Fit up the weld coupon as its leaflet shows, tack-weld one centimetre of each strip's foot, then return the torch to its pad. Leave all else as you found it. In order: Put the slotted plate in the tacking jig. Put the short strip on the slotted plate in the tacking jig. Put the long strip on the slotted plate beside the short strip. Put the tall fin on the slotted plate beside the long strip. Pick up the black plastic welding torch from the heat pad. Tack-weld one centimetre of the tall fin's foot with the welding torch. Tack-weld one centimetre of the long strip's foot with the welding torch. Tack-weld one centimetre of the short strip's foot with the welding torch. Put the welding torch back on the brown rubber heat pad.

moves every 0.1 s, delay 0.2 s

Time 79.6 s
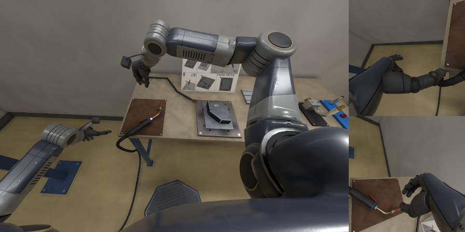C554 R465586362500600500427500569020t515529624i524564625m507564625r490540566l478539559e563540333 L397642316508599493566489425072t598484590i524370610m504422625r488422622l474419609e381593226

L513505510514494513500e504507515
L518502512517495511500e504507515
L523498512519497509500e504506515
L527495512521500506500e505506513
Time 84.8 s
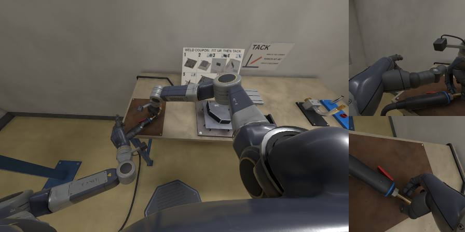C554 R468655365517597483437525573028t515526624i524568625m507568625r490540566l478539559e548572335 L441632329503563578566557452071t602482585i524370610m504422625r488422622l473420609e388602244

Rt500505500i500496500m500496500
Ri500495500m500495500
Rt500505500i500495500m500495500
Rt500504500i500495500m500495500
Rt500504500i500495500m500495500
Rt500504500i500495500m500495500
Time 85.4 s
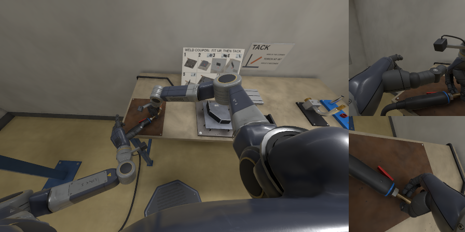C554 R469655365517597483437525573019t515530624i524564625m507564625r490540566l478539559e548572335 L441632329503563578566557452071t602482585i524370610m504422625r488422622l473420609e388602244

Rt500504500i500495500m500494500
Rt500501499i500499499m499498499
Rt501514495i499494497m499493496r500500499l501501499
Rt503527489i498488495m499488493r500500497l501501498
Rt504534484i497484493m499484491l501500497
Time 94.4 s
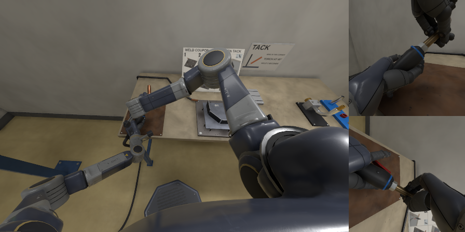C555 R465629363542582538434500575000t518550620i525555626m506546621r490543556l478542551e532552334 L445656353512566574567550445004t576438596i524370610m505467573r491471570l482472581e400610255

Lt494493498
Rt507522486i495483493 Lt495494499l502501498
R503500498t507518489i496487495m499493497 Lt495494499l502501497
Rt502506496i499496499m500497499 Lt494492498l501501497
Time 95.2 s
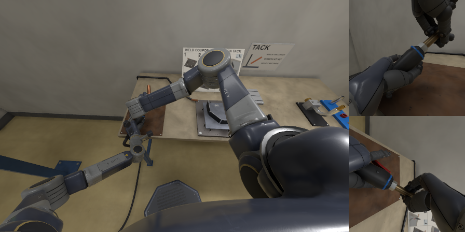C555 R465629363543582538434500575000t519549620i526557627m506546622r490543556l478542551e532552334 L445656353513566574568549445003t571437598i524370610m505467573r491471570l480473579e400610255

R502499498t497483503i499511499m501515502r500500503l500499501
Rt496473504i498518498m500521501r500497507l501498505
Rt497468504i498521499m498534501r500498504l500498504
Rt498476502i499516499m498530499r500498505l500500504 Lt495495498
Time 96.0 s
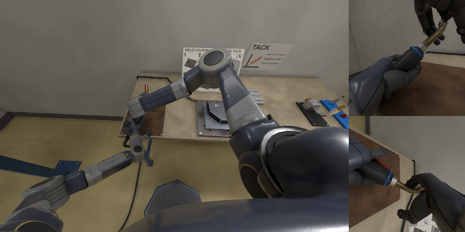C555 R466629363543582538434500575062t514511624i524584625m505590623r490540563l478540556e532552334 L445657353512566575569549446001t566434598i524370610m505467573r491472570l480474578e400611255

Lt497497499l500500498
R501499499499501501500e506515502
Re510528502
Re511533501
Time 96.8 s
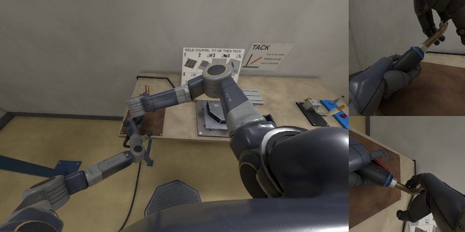C555 R465629363542583536434500575060t515510625i523584625m506585625r490540566l479539559e537565335 L445657353512566574569549446001t563435599i524370610m505467573r491472570l479474574e400611255

R498496497e499523494
R494491494
R490485491
R488479490
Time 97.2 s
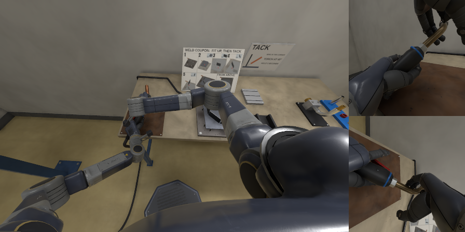C555 R465629363542583536434500576060t515510625i523584625m506585625r490540566l479539559e539578332 L445657353512566575569549446001t563435600i524370610m505467573r491472570l479474574e400611255

R491476485
R497475479
R511482471e502493502
R526491466e515498503
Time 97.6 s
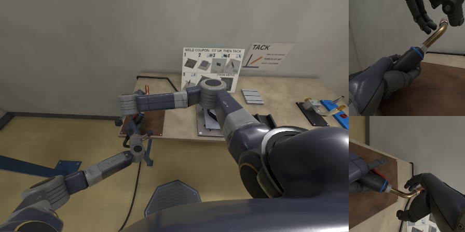C555 R460621359542583537434500575060t515510625i523584625m506585625r490540566l479539559e534575333 L445657353512566575569549446001t563435599i524370610m505467574r491472570l479474574e400611255

R538497472499497501500e532504503
R544500482497493503500e550507501
R543501499494490505500e565504497
R538502514493487505500
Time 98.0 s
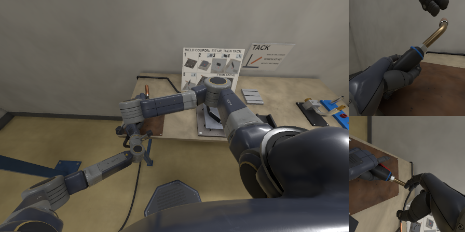C555 R470616346540583538433500574060t515510625i523584625m506585625r490540566l479539559e541574334 L445657354512566575569549446001t563435600i524370610m505467573r491472570l479474574e400611255

R534502521493486506500 L501490499
R533502522493485507500 L501480498
R533501523493485507500 L501470496
R532501523493485507500 L502464494e491491501
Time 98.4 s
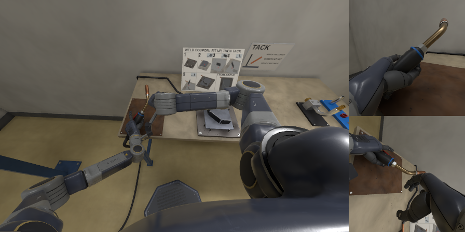C555 R485617350527590536420500560060t515510625i523584625m506585625r490540566l479539559e570576329 L445655354512566574569549446002t564435599i524370610m505467574r491472570l479474574e400610255

R532502523493485506500 L504459490499500502500e490490501
R532502524493485506500 L507456485500500503500e491491501
R532501524493485507500 L509455483500500503500e493492501
R532501524493486507500 L509457483500501503500e495493503
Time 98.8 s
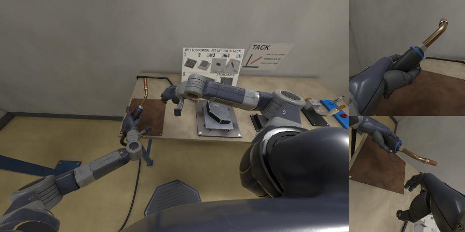C555 R499618361510595530409497540060t515510625i523584625m506585625r490540566l479539559e593576316 L445641352511566575568549446001t563435599i524370610m505467573r491472570l479474574e396607254

R531501524494485507500 L508465485e497495504
R530502523494484507500 L506475489499500502500e499497504
R531502523493485507500 L503485493e501498503
R530503523493485506500 L501493496e500499502
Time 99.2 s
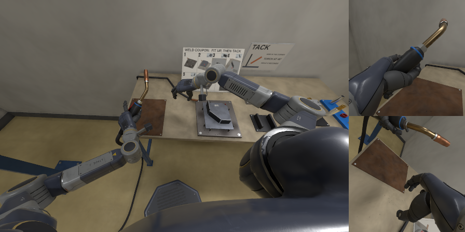C555 R512619372495598520403490520060t515510625i523584625m506585625r490540566l479539559e600577309 L449624345510565575566552446001t564435599i524370610m505467574r491472570l479474574e393604255

R528502522494485506500 Le500499502
R526501520494486505500 Lt494493497l500500499
R521501516496490504500 Lt494492497l499500498
R515501510497493503500 Lt494492496
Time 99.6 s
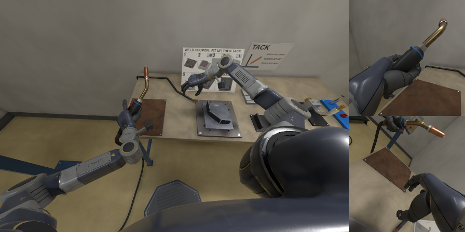C555 R525621382481598507402481499060t515510625i523584625m506585625r490540566l479539559e594580313 L450621344509565575566553446001t563435599i524370610m505467573r491472570l479474574e393604255

R508500504 Lt495493497l499500498
R503499500500499500500 Lt496495498
L500497498498500501500t496497499l499500498
hold
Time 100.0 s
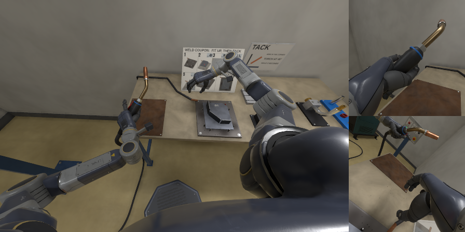C555 R532621387475597499404475489060t515510625i523584625m506585625r490540566l479539559e587578320 L450621344509565575566553446000t559431598i524370610m505467574r491472570l477474573e393604255

R500499499
hold
hold
hold
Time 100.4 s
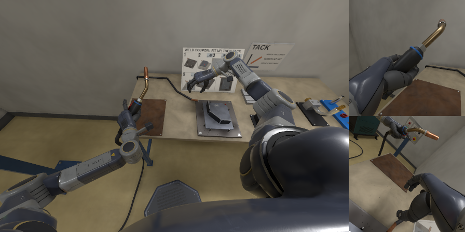C555 R532621388475597499404476488060t515510625i523584625m506585625r490540566l479539559e587578320 L450621344509566575565553446000t556431599i524370610m505467574r491472570l476474571e393604255

L499498497
R499499497
L500497497
L500497497
hold
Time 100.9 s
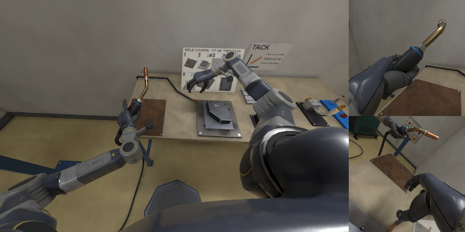C555 R532621387476597500404476488060t515510625i523584625m506585625r490540566l479539559e587578320 L450621344509565575565553446000t556431599i524370610m505467574r491472570l476474571e393604255

hold
B500500498
B499499491
B499499479
B498498466
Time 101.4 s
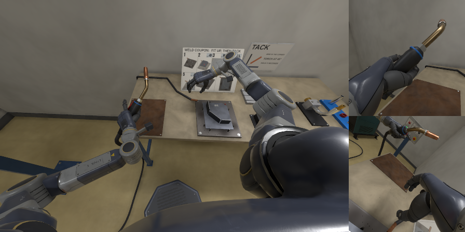C555 R532621387476597500404476489060t515510625i523584625m506585625r490540566l479539559e587578320 L450621344509565575565553446000t556431599i524370610m505467574r491472570l476474571e393604255

B497497454
B496496444
B496496435
B496496430
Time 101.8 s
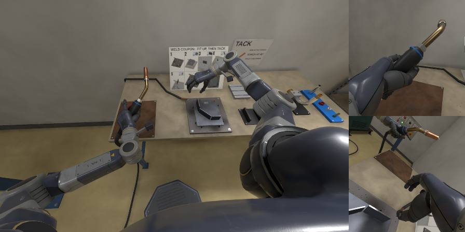C555 R532621387476597499404476489060t515510625i523584625m506585625r490540566l479539559e585578322 L450621343509565575565553446000t556431599i524370610m505467574r491472570l476474571e393604252

B495496427
B495496426
B495496428
B496496433
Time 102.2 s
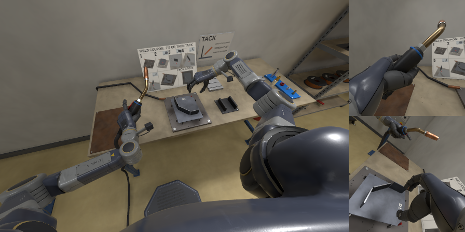C555 R532621387476597499404476489060t515510625i523584625m506585625r490540566l479539559e584578322 L450621343509566575565553446000t556431599i524370610m505467574r491472570l476474571e392604252

B496496440
L499498499499500499500 B497497449
Lt496496497l500500499 B498498459
Ll499500498 B498498472
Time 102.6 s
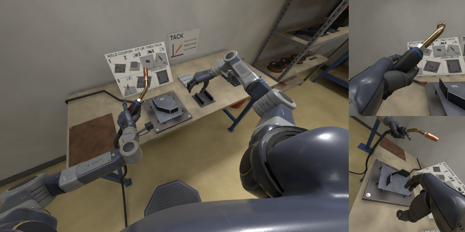C555 R532621387475597500404475489060t515510625i523584625m506585625r490540566l479539559e585578322 L450621343509566574566553446000t556431599i524370610m505467573r491472570l476474571e392604253

B499499485
Lt497497498l499500498
Lt497498498l499500497
hold
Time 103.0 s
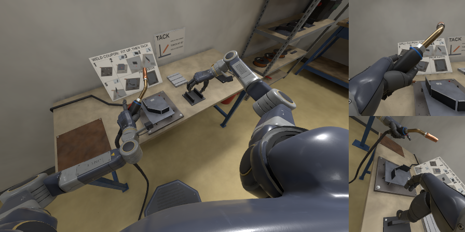C554 R531621388475597500404475489060t515510625i523584625m506585625r490540566l479539559e586578320 L450621344509566574566552446000t553430598i524370610m505467573r491472570l475474570e393604255

hold
hold
L500497498499500500500
hold
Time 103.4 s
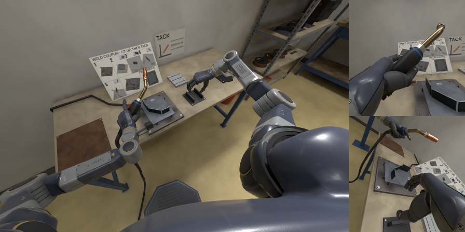C555 R532621387476597500404476488060t515510625i523584625m506585625r490540566l479539559e587578320 L450621344509566574567551446000t552430597i524370610m505467573r491472570l475474569e394604255

hold
Lt495494496
Ll500500497
hold
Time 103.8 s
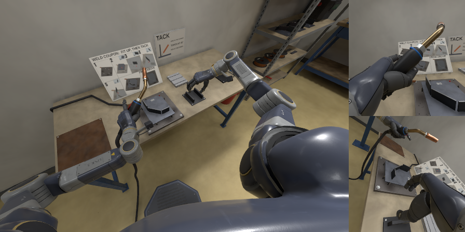C555 R532621387476597500404476489060t515510625i523584625m506585625r490540566l479539559e587578320 L450621343509567574567551446000t552429597i524370610m505467573r491472570l475474569e394605255

Lt496496496l499500496
Lt496497497
hold
hold
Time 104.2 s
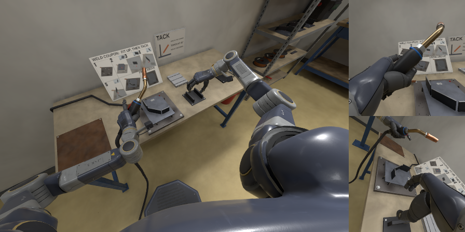C555 R532621387476597500404476489060t515510625i523584625m506585625r490540566l479539559e587578320 L450621343509567574567551446000t548428596i524370610m505467573r491472570l474474569e394605255

hold
hold
hold
hold
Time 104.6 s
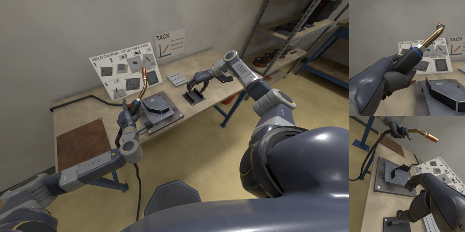C555 R532621387476597500404476489060t515510625i523584625m506585625r490540566l479539559e587578320 L450621344509566574567551446000t546428595i524370610m505467573r491472570l474474569e394605255

hold
hold
hold
hold
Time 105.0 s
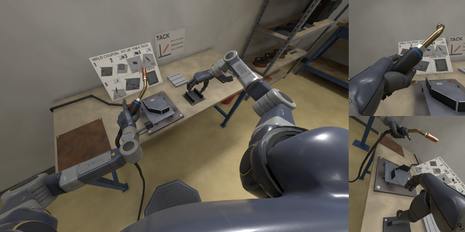C555 R532621387476597500404476489060t515510625i523584625m506585625r490540566l479539559e587578320 L450621344509566574567551446000t546428595i524370610m505467573r491472570l474474569e394605255

hold
hold
hold
hold
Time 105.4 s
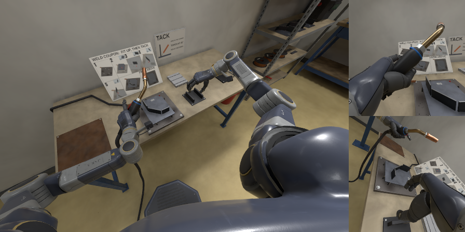C555 R532621387476597500404476489060t515510625i523584625m506585625r490540566l479539559e587578320 L450621343509566574567551446000t546428595i524370610m505467573r491472570l474474569e394605255

hold
hold
hold
hold
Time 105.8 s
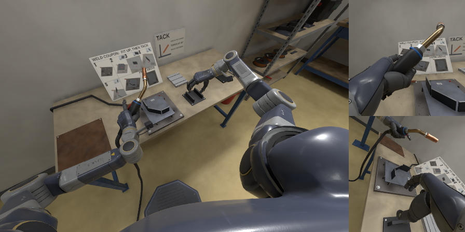C555 R532621387476597500404476489060t515510625i523584625m506585625r490540566l479539559e587578320 L450621344509566574567551446000t546428595i524370610m505467573r491472570l474474569e394605255

hold
hold
hold
hold
